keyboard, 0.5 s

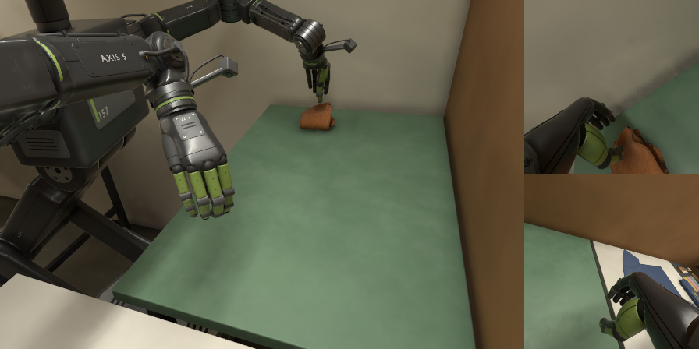R -95 319 429, 2 100 -4, 47 -4 -88, 36, tips 15 21 124, 21 72 125, 4 72 125, -13 73 121, -28 75 109. L 156 391 1030, 1 100 3, -32 3 -95, 45, tips 15 -17 124, 21 -77 125, 4 -77 125, -13 -76 122, -28 -81 110. Base. Camera 1271, -4 55 84, 100 7 0

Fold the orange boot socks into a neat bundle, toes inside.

L> a6 r11 s18 z51 thumb 0 16 -1 index 0 -16 -1 middle 0 -16 0 ring 0 -20 0 little -1 -14 -6
